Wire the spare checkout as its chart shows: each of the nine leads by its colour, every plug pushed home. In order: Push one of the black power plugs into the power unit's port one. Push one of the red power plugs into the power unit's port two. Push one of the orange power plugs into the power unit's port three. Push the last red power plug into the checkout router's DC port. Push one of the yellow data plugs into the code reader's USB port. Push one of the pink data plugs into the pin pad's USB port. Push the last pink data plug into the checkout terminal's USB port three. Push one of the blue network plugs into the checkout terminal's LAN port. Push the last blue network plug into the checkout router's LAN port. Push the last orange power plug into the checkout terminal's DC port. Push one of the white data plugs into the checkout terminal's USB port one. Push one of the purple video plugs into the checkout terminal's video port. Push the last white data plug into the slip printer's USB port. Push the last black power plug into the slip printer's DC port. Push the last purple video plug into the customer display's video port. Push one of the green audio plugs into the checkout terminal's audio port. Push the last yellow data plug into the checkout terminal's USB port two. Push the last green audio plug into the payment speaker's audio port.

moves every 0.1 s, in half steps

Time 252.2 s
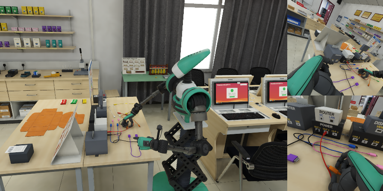C521 R469738663505589455401500488011t517529606i518566608m507543574r490540566l478539559e552665739 L505683535497541591600500503072t515512623i515394624m506456574r490460567l479461560e596697533

R500506500
R500500500
hold
hold
hold
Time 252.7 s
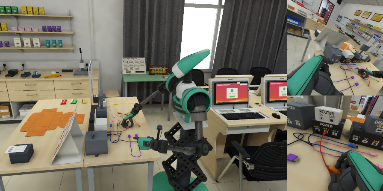C521 R469738663505589455401500488011t518528606i518566608m507543574r490540566l478539559e552665738 L505684535497541591600500503072t515512623i515394624m506456574r490460567l479461560e596697533

hold
hold
Rt500502500i500498500
Rt500505500i500495500
hold
Ri501495500
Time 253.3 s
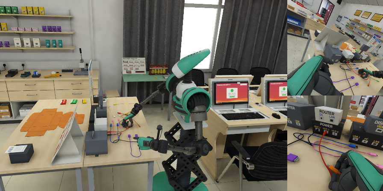C521 R469738663505589455401500488006t518532606i518562608m507543574r490540566l478539559e552665738 L505683535497541591600500503072t515512623i515394624m506456574r490460567l479461560e596697533

Ri501495500
Rt500502500i501495500
Rt500502500i499500500
Rt500505497i500494497m500500499r500500499
Rt501512493i502487492m500500497r500500497l501500498
